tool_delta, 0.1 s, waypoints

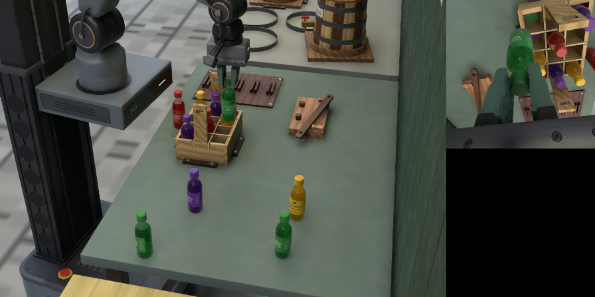R 9 745 1407, 1 100 -1, -97 1 24, 20. Base. Camera 993, 0 56 83, 100 1 0

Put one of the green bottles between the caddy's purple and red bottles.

R480516488499500500495 B500500500
